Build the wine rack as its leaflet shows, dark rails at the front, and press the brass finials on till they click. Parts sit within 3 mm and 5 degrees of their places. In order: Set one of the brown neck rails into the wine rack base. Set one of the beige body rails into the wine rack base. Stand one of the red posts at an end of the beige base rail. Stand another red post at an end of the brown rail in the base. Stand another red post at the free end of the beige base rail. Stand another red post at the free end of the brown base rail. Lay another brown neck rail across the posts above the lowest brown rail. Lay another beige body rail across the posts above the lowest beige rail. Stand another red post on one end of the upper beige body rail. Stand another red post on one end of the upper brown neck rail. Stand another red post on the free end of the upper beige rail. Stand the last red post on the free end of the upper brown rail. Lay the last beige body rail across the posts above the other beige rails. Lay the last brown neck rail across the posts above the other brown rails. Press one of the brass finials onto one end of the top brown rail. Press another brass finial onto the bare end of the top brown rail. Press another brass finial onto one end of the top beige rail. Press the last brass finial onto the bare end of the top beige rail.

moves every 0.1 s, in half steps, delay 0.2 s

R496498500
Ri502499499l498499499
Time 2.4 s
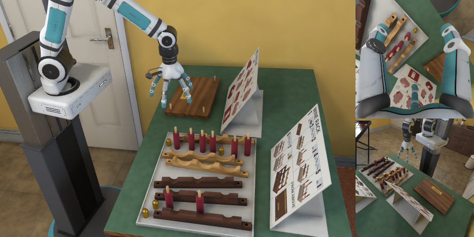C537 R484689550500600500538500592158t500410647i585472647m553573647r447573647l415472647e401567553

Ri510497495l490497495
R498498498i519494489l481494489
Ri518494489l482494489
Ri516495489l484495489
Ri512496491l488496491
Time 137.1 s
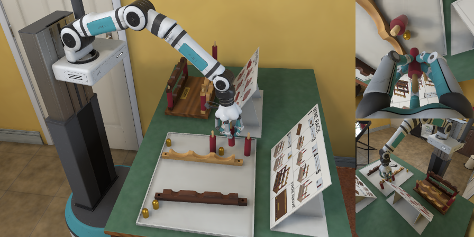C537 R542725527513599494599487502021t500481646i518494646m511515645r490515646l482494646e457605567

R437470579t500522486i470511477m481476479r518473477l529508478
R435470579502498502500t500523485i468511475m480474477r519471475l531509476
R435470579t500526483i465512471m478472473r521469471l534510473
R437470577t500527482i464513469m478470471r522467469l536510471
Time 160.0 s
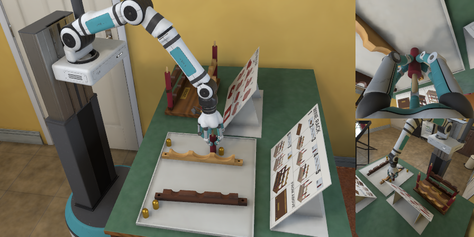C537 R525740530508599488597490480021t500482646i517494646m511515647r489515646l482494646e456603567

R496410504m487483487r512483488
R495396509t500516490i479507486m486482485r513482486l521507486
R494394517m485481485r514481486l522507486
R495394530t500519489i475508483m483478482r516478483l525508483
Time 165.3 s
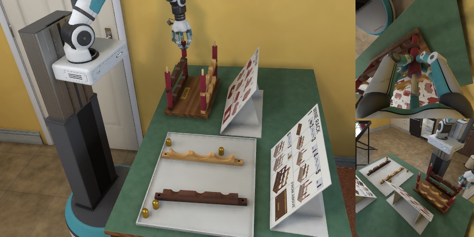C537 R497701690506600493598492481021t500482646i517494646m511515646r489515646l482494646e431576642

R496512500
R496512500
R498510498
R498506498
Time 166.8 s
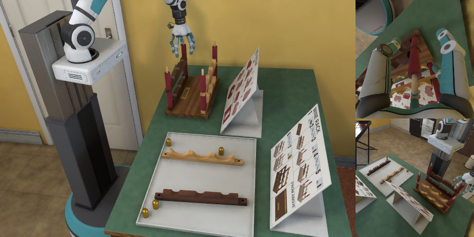C537 R497705690506600493598492481119t500431653i590471645m540555653r462553653l414472647e433579643

Rt500493497i506498495r493509496l490496491
Rl496498496
Ri501499499l496499497
R498492498t500507500m499498500r501498500l494498495
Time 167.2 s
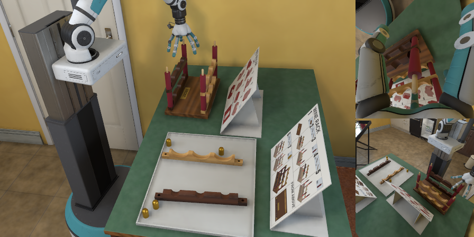C537 R497705690506600493598492481158t500410647i612464630m552572647r448571647l393465635e433579643

R498476498t500511500m497495500r504495500
R497454494t500512500m495492500r506493500
R498428482500502500500t500509500i501500500m494492500r506492500
R500412464500504500500t500507500m494492500r506492500
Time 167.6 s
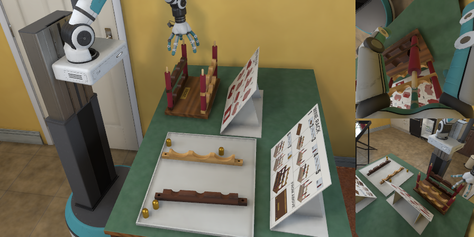C537 R498702690506600493598492481151t500419647i612463629m550569647r450568647l389464631e432578643

R503414440500510500500m494492500r506492500
R505428418502514500500t500504500m494491500r506491500
R505446404502518500500t500505500m493491500r506491500
R506464394502522500500t500506500m493491500r506491500
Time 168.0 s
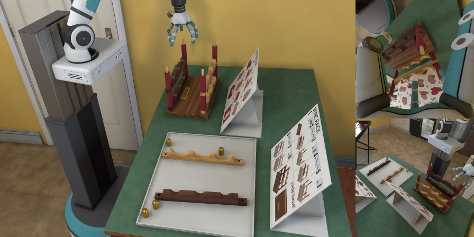C537 R498685681506600493597492476128t500428647i613463629m542559647r458558647l389464631e426569635

R507480390502524500500t500507500m493491500r507491500
R507492390502526500500t500508500m493490500r507491500
R507500390500528500500t500508500m493490500r507491500
R507506388500530498500t500508500m493490500r507491500
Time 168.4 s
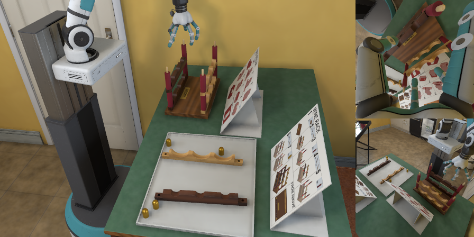C537 R500678658505600495591493460105t500435647i613463629m534548647r466547647l389464631e421562622

R507506388502532498500t500508500m493491500r507490500
R507508388502534500500t500508500m493491500r507490500
R507508388502534500500t500509500m493491500r507490500
R507508388502534498500t500510500m493490500r507490500
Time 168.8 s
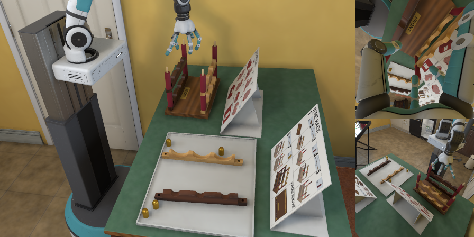C537 R502680634504600495580494440080t500445647i613463629m526536647r474536647l389464631e419559613

R507508388502536498500t500511500m493490500r507491500
R507508388502536500500t500511500m497495500r503495500
R507508390502536500500t500511500m498496500r502496500
R507508390500536500500t500511500
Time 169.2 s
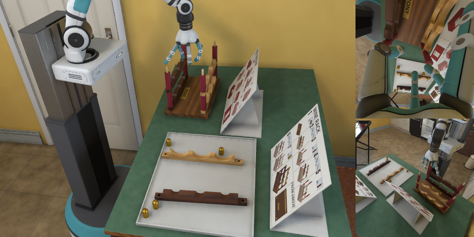C537 R504682613504600497564495423056t500456647i613463629m519526647r481526647l389464631e420558605

R507508388500536500500t500506500
R507506388502534500500t500503499r501499499
R505508388502534500500t500502500
R505508390500534500500t500503500
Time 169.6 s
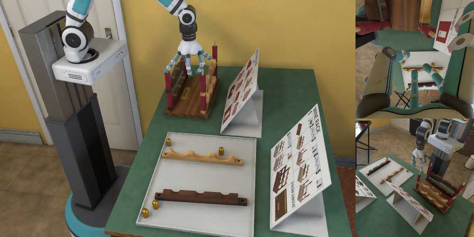C537 R506684586502600498538497407042t500469647i613463629m517523647r483522647l389464631e423560598

R505508390500532500500
R507508388500532500500
R507514388500530500500
R506522392500528500500
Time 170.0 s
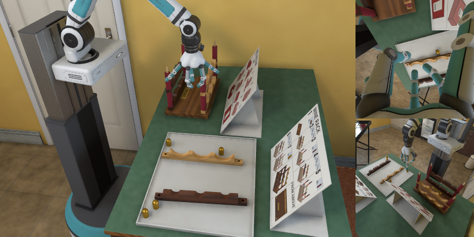C537 R508686562501600499514499401039t500472647i613463629m517522647r484522646l389464631e427563588

R506532396500526500500
R505544402500522500500
R504558410500518500500
R503572418500516500500
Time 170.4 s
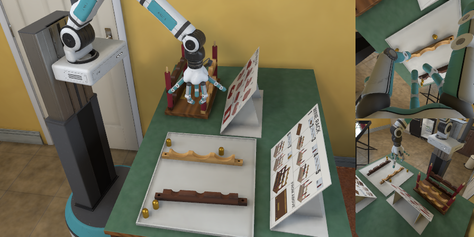C537 R510692539500600500493500400039t500473647i613463629m517522647r484522646l389464631e433570577

R504584432500512500500
R502594446498508500500
R501600460498506500500
R499602472
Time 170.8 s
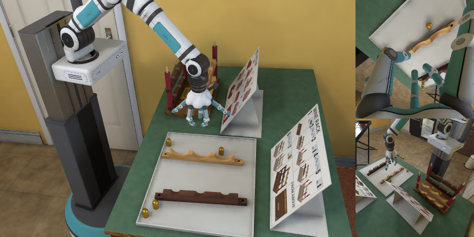C537 R511707524500600501483501401039t500473647i613463629m517522647r484522646l389464631e441582566

R500602482498502498500
R499592490
R496570496
R496546500
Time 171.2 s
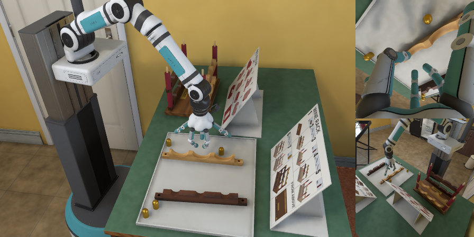C537 R511732517499600500480500402039t500473647i613463629m517522647r484522646l389464631e448597558

R498520502
hold
hold
hold
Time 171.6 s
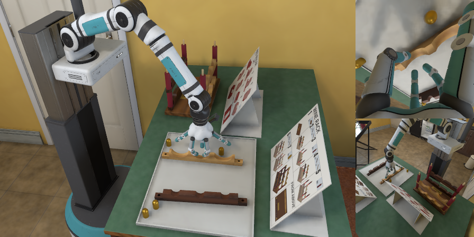C537 R511740517500600500480500402039t500473647i613463629m517522647r484522646l389464631e451605556

hold
R500514500502502500500
R500530500
R498542500
R498542498
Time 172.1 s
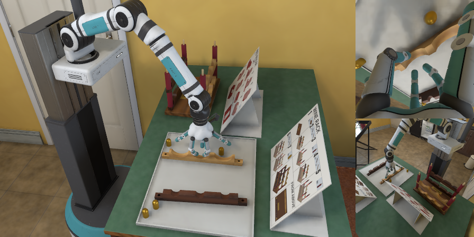C537 R511741517500600500479500402039t500473647i613463629m517522647r484522646l389464631e451606556

R496538500
R498526500
R498514502
hold
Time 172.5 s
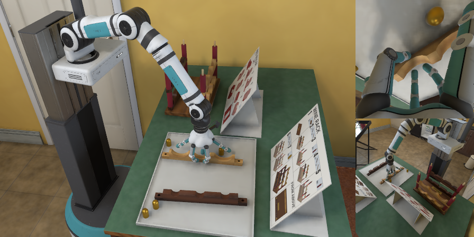C537 R511750516500600501479501402039t500473647i613463629m517522647r484522646l389464631e453613554

hold
hold
Rt500504500m497497500r502498501
Rt500507500m495494500r504495501
Rt500510500m494491500r506493500
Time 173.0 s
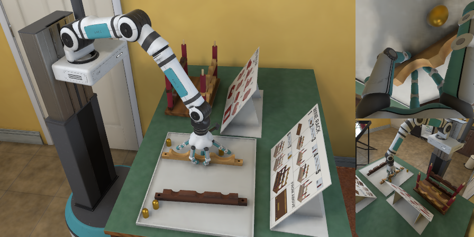C537 R511752517500600501479501402039t500473647i613463629m517522647r484522646l389464631e454614554

Rt500506499m496495499r504495499
Rt500501499m498497499r504495499
Rt500508496i499500501m495493496r504494497l499500499
Rt500521488i497501503m489484489r510485490l501501501
Rt500532478i494502506m484477482r515478482l504502504
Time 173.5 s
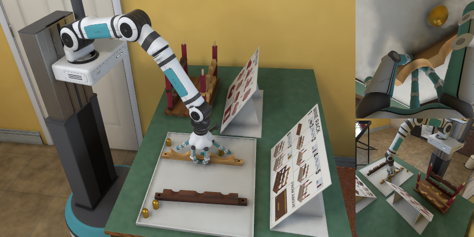C537 R511752517500600501479501402025t500479647i613463629m512517647r489516647l389464631e454614554

R498488500t500533475i493503506m484475480r515476480l506502505
R498470500t500532476i493502506m487475481r513476482l506502505
R500444502t500532476i494502505l506502504
R500418504t500532475i494502505m489473481r512475482l505501503
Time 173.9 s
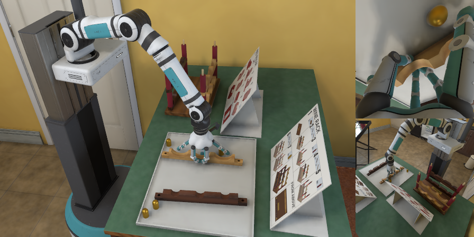C537 R511751517500600501479500402019t500482646i607465635m507515645r492515645l394466636e454614554

R501402510500498500500t500533475l504501503
R500394518500496500500r511474482l506502504
R501394526500494500500
R504396535500494500500m490472481l502501501
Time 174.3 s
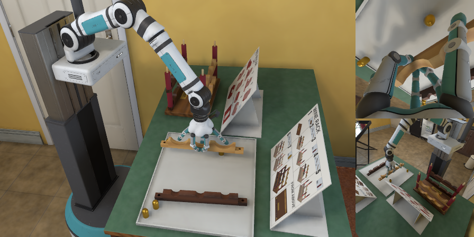C537 R512734518500600500480500402019t500482646i601467640m507515645r492515645l400467640e450602557

R507402545500490500500r510473482l501500500
R508408555500486502500l502500501
R507416565502482502500
R509424576502478500500t500532475m491472481r509473482l503501502
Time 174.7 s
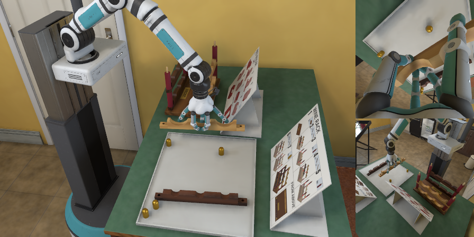C537 R513712526500600500486500401019t500482646i600468640m508515645r492515645l404469642e445587565

R511432584500472500500
R512442590500468500500m492472481r508474482l501501500
R511454594502466500500
R512464592502464500500
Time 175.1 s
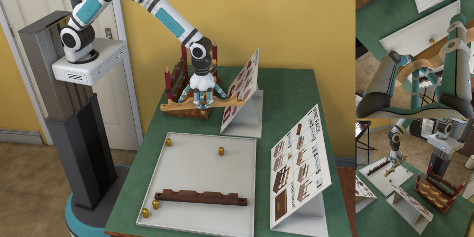C537 R516697543500600500505500400019t500482646i600468640m508515645r492515645l407470644e440576575

R512470590500464500500t500533475m493472482r507473483l503501501
R510472588500464500500
R510472586502462500500
R511472582502462500500
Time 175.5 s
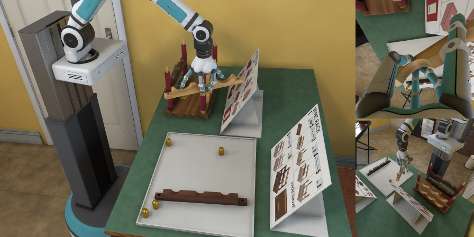C537 R519690564500600499531499405019t500482646i600468640m508515645r492515645l409471644e437571585

R511472582500464500500m494472482r505473483
R511472584500464500500
R511472584502464500500
R511472584502462500500m495472483
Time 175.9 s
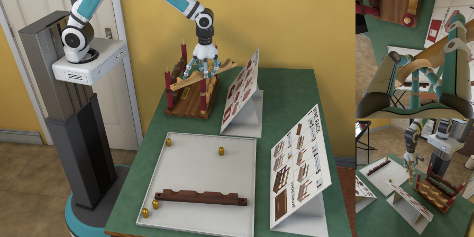C537 R521685580500600499553500415019t500482646i600468640m508515645r492515645l410471645e436568593

R510472586502462500500
R510472588500464500500m496472483r504473484
R512474592500464500500
R511476598502464500500
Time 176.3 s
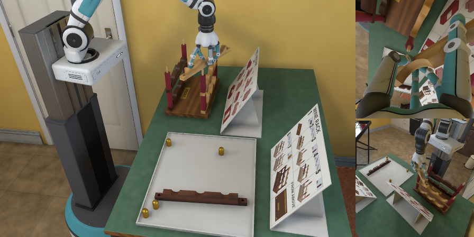C537 R525679601499600500577500436019t500482646i600468640m508515646r492515645l410471645e435567600

R512480602502466500500
R512488604500468500500t500533474m497472483r503473484
R511504598500472500500
R512522590502476500500
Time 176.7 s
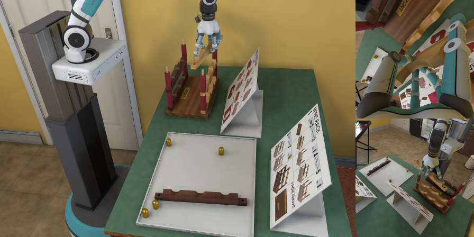C537 R528675623499600499591500459019t500482646i600468640m508514646r492515645l410471645e436568608

R509534565502484498500
R502538532502492498500t500534473m498471483r502473484
R497528510
hold
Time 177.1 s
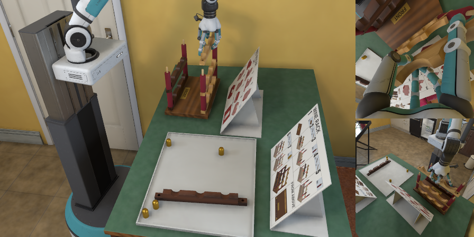C537 R531680640499600499596500473019t500481646i600468640m509514645r492514645l410471645e441574616

hold
Rm499471483r501472484
hold
R498500498500500502500
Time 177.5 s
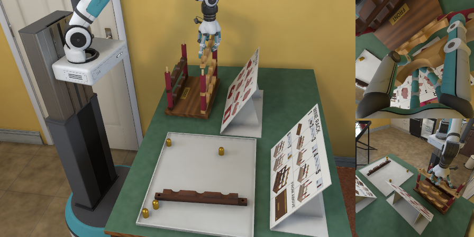C537 R531683640500600500596500473019t500481646i600468640m509514646r492514645l410471645e442575617

R496506496502500504500m500471484r500472485
R494510497502502504500
R494510497
R496510498
R496508498m501471484r499472485
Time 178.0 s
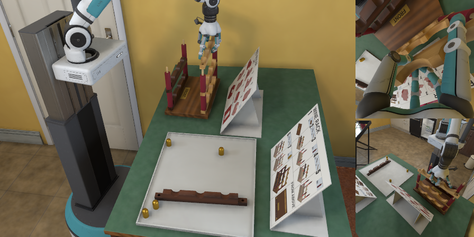C537 R530685640497600501596503473019t500481646i600468640m509514646r491514645l410471645e443576617

R498508498
R498506500
R496504500m502471485r498473485
hold
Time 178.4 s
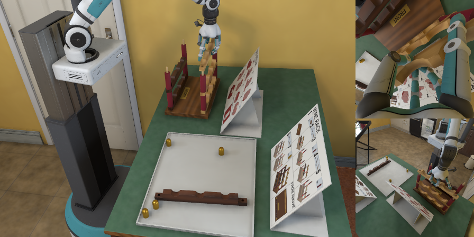C537 R530688640497600500596503473019t500481646i600468640m509514646r491514645l410471645e444577617

hold
R498496498
Rm503471485r497472486
R498500498
R496506500
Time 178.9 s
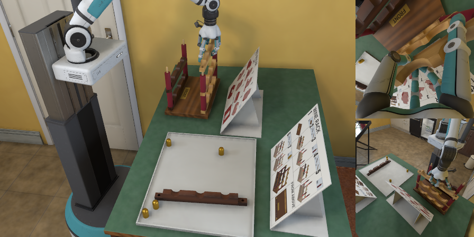C537 R530688640497600501596503473019t500481646i600468640m509514646r491514645l410471645e445577617

R496512500r496473486
R496516500
R496518498m504472485r495473486
R496516498
